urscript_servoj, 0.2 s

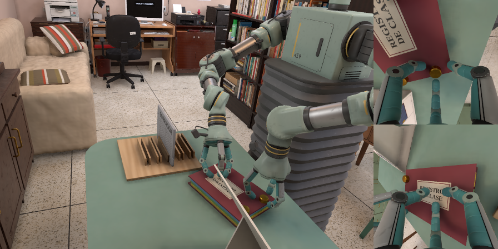R joints 62 6 -88 80 -131 49 -13, 507 191 53, 18 65 -74, -19 -71 -67, 30, tips 0 -23 146, 20 12 146, -20 11 147. L joints 91 55 -124 111 -122 70 -108, 419 314 45, 0 0 -100, -86 -52 0, 46, tips 0 35 146, 27 -15 145, -24 -14 145. Torso joints 436. Base. Camera 860 791 567, -32 -83 -46, -94 33 7
servoj([1.0793, 0.1013, -1.5298, 1.3971, -2.2814, 0.8572, -0.2200]) # right
rq_move(201) # right
set_thumb([0.000, -0.023, 0.146]) # right
set_index([0.020, 0.012, 0.146]) # right
set_middle([-0.020, 0.011, 0.147]) # right
servoj([1.5961, 0.9599, -2.1616, 1.9451, -2.1233, 1.2174, -1.8916]) # left
rq_move(172) # left
set_thumb([0.000, 0.035, 0.146]) # left
set_index([0.027, -0.015, 0.145]) # left
set_middle([-0.024, -0.014, 0.145]) # left
set_torso([0.436])
set_base([0.000, 0.000, 0.0000])

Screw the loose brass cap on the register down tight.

servoj([1.0791, 0.1005, -1.5299, 1.3958, -2.2817, 0.8568, -0.2201]) # right
rq_move(199) # right
set_middle([-0.020, 0.013, 0.147]) # right
servoj([1.6026, 0.9591, -2.1617, 1.9445, -2.1174, 1.2252, -1.8961]) # left
rq_move(233) # left
set_thumb([0.000, 0.021, 0.142]) # left
set_index([0.010, -0.006, 0.139]) # left
set_middle([-0.009, -0.006, 0.139]) # left
